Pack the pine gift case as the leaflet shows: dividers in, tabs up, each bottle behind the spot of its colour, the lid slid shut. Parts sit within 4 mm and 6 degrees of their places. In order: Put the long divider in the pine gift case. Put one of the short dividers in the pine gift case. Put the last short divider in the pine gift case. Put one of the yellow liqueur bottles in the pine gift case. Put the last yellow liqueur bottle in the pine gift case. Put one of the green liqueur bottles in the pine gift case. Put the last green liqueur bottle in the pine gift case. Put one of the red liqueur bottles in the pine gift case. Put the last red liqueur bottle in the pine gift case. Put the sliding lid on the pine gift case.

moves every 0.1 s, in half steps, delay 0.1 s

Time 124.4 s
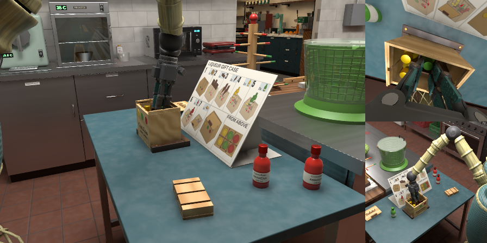C519 R479572508480598492541501409022e486428430

hold
hold
R500504500500502500510
R500504500500502500505
R500500500
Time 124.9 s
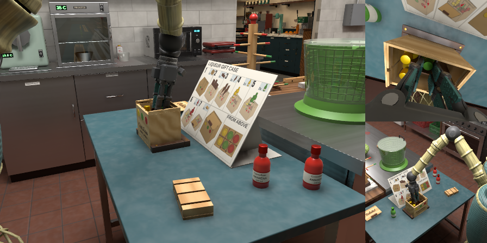C519 R479573508480598492540501408025e485428431

R500494500
R500474500
R499456504502500499503
R497450527502500495500
R496458554504500488506e464478523
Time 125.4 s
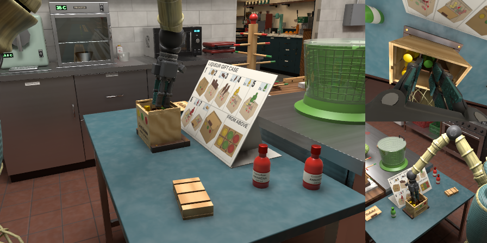C519 R479568508480598493540502408030e484425428

R495476589506500481500
R497494611508500476505
R497502622510500475500
R495502623510500475505e424510597
R495502618510500475500e423514593
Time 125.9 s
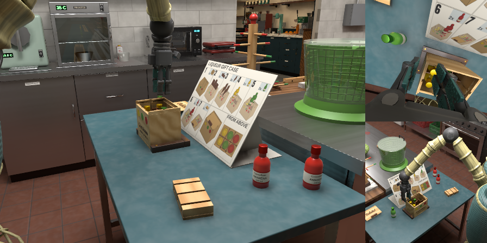C519 R479562532497600499540500408041e469422445

R497502611510500475500e423516587
R498502590510500480503
R498502566507500485500
R500500540505500490500
R500500523504500494500
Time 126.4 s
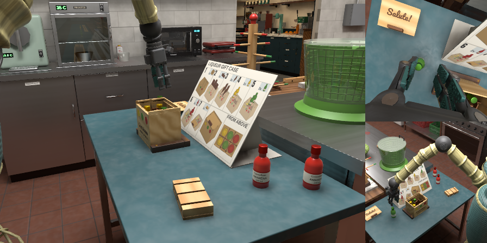C519 R477563559516599506540500408049e451427465

R500500513503500497500
R500500506501500497500
hold
R501500502
hold
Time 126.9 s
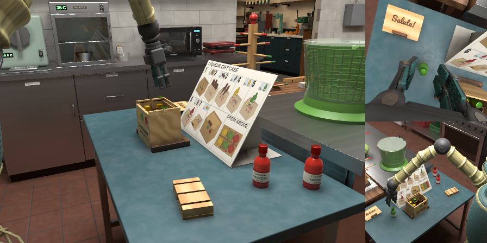C519 R477563562519598508540500408049e448428468

hold
hold
R497518499500500500490
R496536499500500500489
R496544501
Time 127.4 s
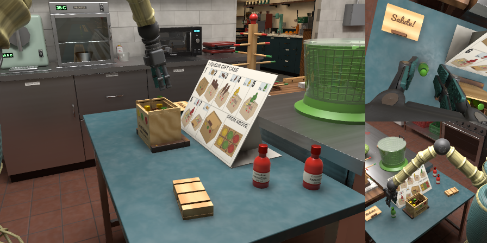C519 R477566562519598508540500408045e448429469

R499538503
R499530498
R499518498
R500508500
hold
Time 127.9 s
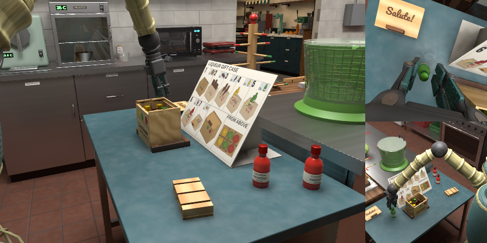C519 R477574563519598508540500408038e448433473

hold
R499500498500500500462
hold
hold
hold
hold
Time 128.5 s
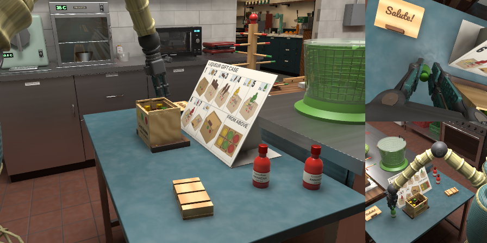C519 R477574562519598508540500408022e448433474

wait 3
R498478501e504490488
R496454495e501474474
R490430478e493452458
R481416458e486436443
R475404443e481424428
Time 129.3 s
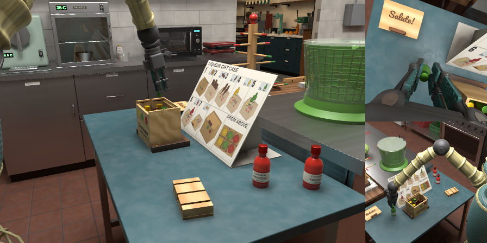C519 R476566561519598508540500408022e447428469

R474400433e479422416
R474400427e478424408
R477404417e478428402
R483420404e483434398
R492440393e488442396
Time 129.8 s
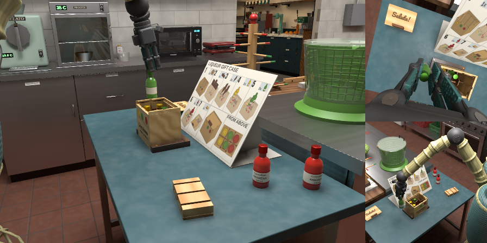C519 R470540542519598509540500408022e441407446

R503466384e494454400
R510490384e500466411
R513506404e504478435
R512512428e505486456
R509512454
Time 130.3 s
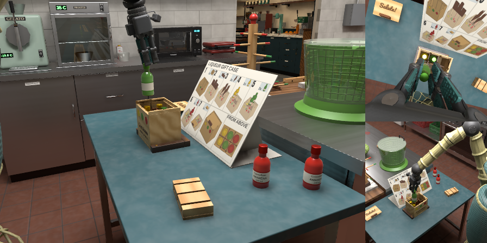C519 R471533513519598509540501408022e440396421

R505508473
R501502485
R499500492
R501500496
hold
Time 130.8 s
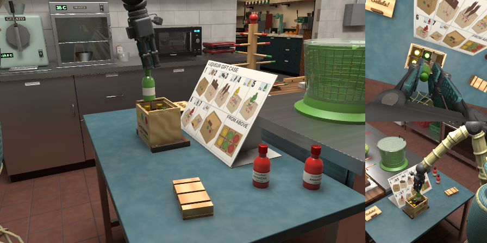C519 R473535506519598508540500408022e440394417

hold
hold
R502514499
R503530497502500499500
R504538499
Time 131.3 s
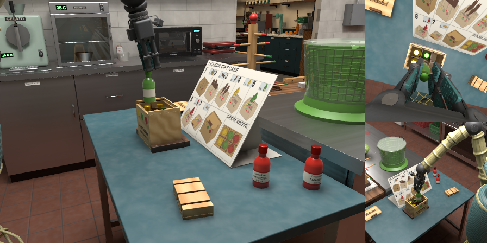C519 R473537505519598508540500408022e441395418

R500536500
R497536499
R497538499e504514530
R500542500e506516534
R500546500e505516538
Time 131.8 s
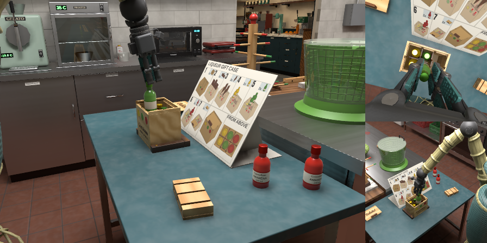C519 R474548505519598509540501408022e441398426

R500548500e502518542
R498550501e500520547
R498554501e499524551
R500558500e500526553
R499548498e497524546
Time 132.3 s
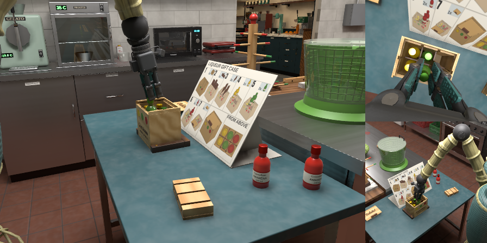C519 R474563505519598509540501408022e441403439

R497534499e497518533
R497524499e498514524
R499518498e498512520
R500516500e501510515
R500512500e500508513
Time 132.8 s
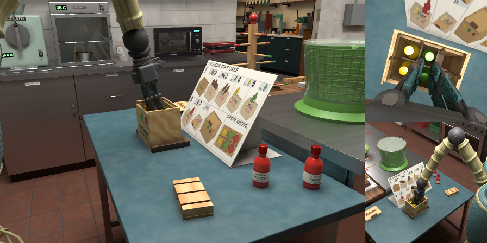C519 R474571505519598509540501408022e440408448

R500506500e500506506
Re499504504
hold
hold
R499504498500500500510
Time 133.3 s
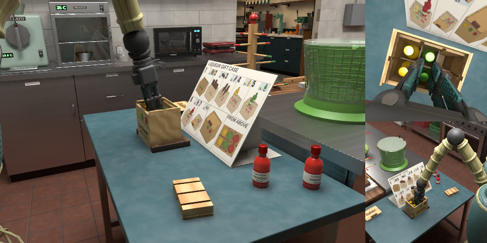C519 R474572505519598509540501408022e440409449

R499502498500500500505
hold
R500494500
R500476500
R503456497
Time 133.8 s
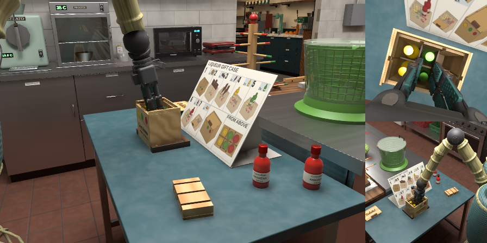C519 R474571505519598509540500408027e440409449

R518450479500492500500e525474434
R538456459500484500504e546476416
R564476435500476500500e569486408
R579494419500470500504e585498400
R584502413500466500500e593508391
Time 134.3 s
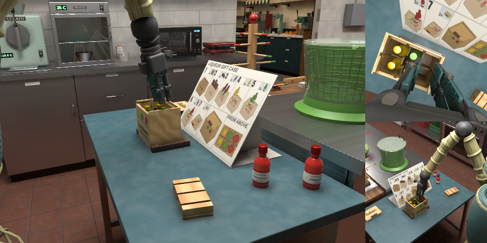C519 R484561494518598512552501415033e450403430

R585502410499466498503e593516380
R586500412499466498500e590524370
R586500412499466498500e586534359
R586502412497466499503
R586502412497468499505
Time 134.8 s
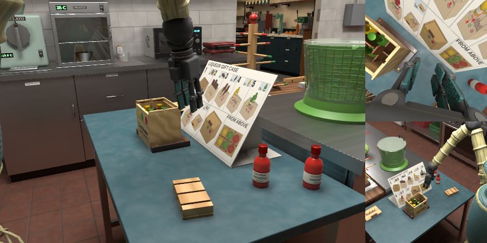C519 R508562471513598517577501436040e476409396

R586500412499468498500e563564342
R584500413499466498503
R579500419499468498500
R573500425497472499503e519558393
R570500428497472499500e493510456
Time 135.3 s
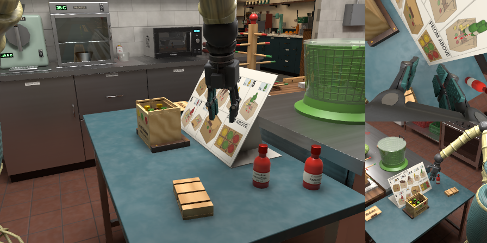C519 R530563448507598520593501463048e492427354

R572498428499472498500e476470509
R568494434499474498500e478466523
R553496445499478498500e488482515
R538498459499484498500e494492508
R527500474497490499500e498496507
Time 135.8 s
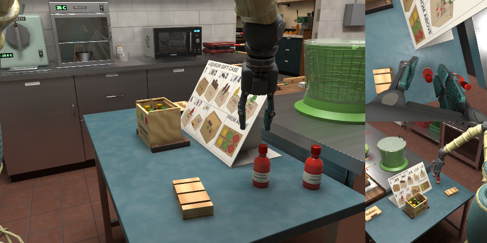C519 R547562431503598521599501485048e490426349

R516500486497496499503e499496504
R507498495499498498503e499498504
R499496498e498496507
R497498499e496492512
Re498492513
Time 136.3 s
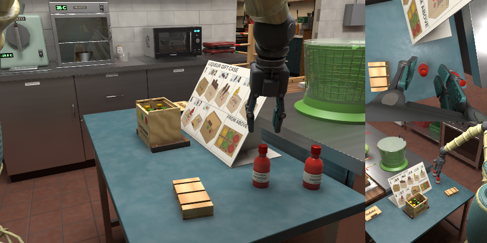C519 R551562428502598521599500489051e490426349

R502500499
hold
hold
hold
hold
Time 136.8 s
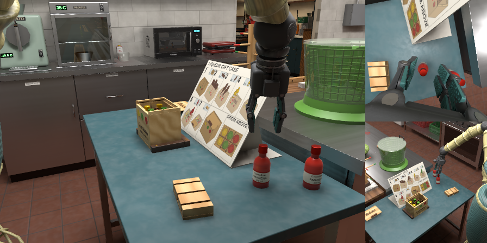C519 R551563427503598521599500489051e489425351

hold
R499500503
R497498503
hold
R498498501
hold
R500502500500500500489
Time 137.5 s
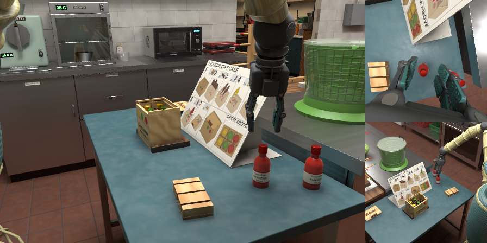C519 R551562428503598521599500489051e489424351

R498518501e507502519
R498536501500500500490e513502538
R499544503e519508536
R499540503
R497530499
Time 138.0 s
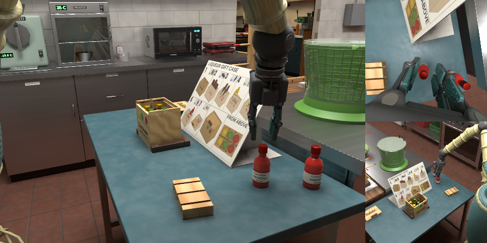C519 R551569428502598521599500489038e492425357

R497520499
R498510501
hold
hold
R500498500500500500462
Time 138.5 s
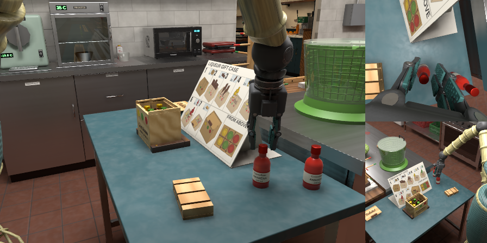C519 R551574428502598521599500489038e494428358

hold
R498498501
hold
hold
hold
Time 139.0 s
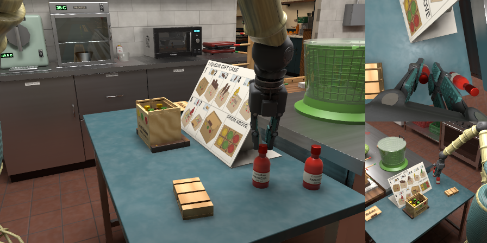C519 R551574428502598521599500489022e494428358

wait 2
R498478501
R493454505500498500500
R474436518500488500500
R453428529500476500500
R438422539498470501500e456460495
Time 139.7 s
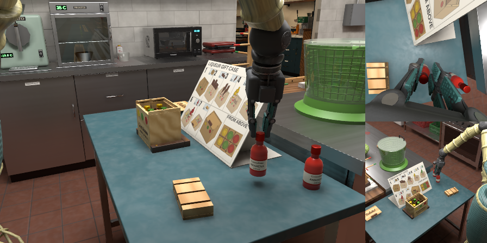C519 R547564430501598521600500495022e490424356

R429416546500466500500e439438532
R424416555500462500500e427424562
R421420560500460500500e422428574
R420428567500460500500e430442567
R422440572500460500500e445458554
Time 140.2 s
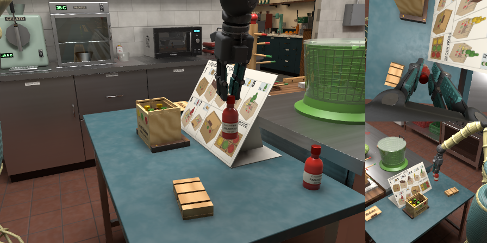C519 R528543444494598520596500528022e473407365

R423456581500460500500e468476541
R423470589501458502500e489490534
R426482596501460502500e505500538
R427492600500462500500
R428498602500462500500
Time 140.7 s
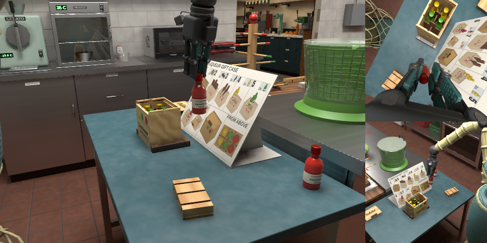C519 R507534466488598516579500561022e465401378

R428500602503462501500
R431500599503464501500
R437500592503466501500
R448500576501472502500
R461502556500480500500
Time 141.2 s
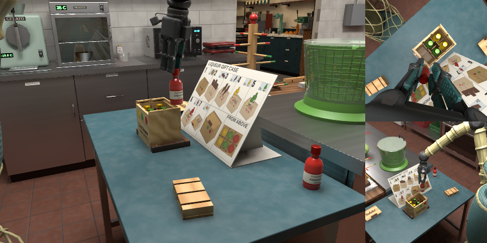C519 R489535492483598511555500584022e468403394

R475500537502488499500
R484500521503492501500
R491498512
R498498505500498500500
R499498503
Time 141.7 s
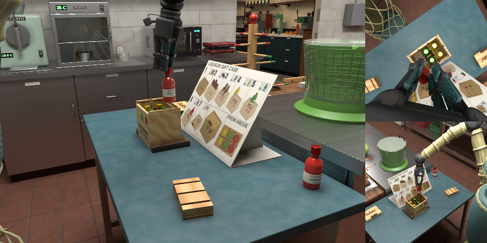C519 R484535499481598510547500588022e469405401

R497498503
hold
hold
hold
hold
R498514501501500502500
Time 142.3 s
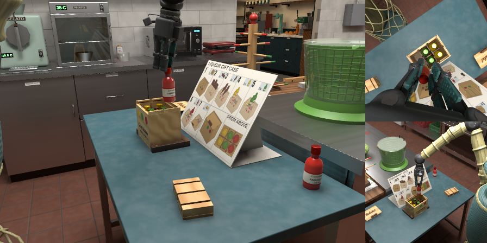C519 R484535499481598510546500589022e469405402

R498530501501500504500e517514513
R498538501e517516519
R501538502e515514518
R498536501500500500500e514514521
R497538499e514514521
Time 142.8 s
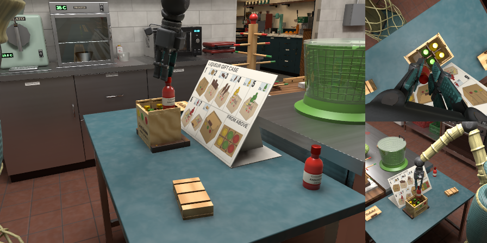C519 R484544500479597510546501589022e473408405

R499540498e514516521
R499546498e515518524
R500548500e516520526
R498550501e517522530
R498554501e518524532
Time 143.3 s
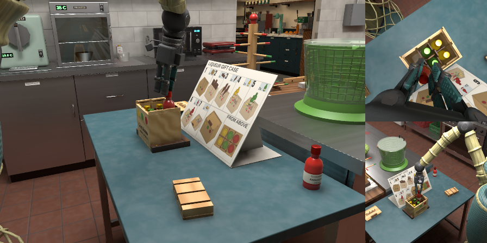C519 R483556499479597510546501589022e477413411

R500556500
R500546500
R499534498
R497524499
R498518501
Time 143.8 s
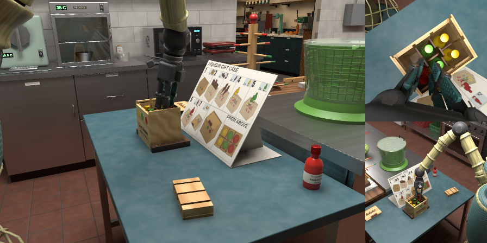C519 R483569499479597510546501589022e482419419

R500514500
R500512500
hold
hold
hold
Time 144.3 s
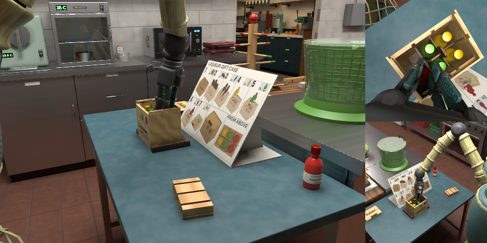C519 R483572499479597510546500589022e483421421

R500502500498500501510
R500500500498500501505
R503498501
R504496499
R502476499
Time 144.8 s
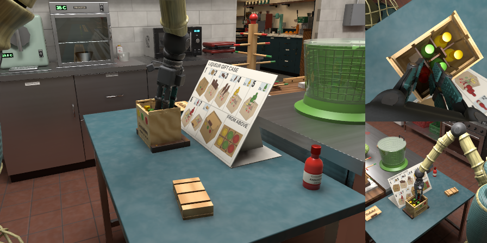C519 R483572499479597510546501589026e483421420

R505454496499502498500
R520448478499506498500
R539456454500510500505
R562474429500516500500
R579492411500518500504e509492425
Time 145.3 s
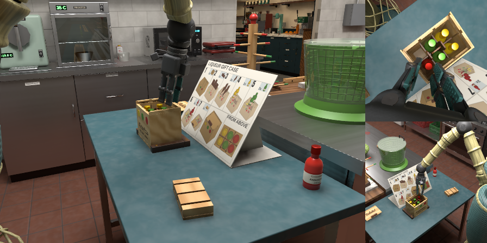C519 R490562493480597511551501586032e481416411

R581500405500520500500e512496426
R582500407497520499503e512500428
R584500407497522499500e509502429
R585500406499522498503
R584500407499520498500
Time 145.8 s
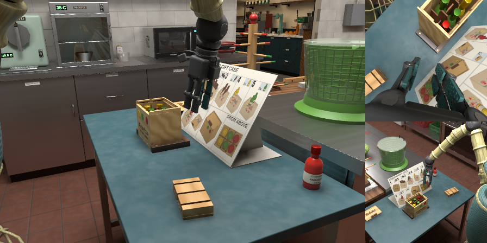C519 R512561468482597515567501574041e485416389

R583500405497520499503
R583500405497520499500
R585500406497522497503
R590500413497522499500
R596500419497522499500
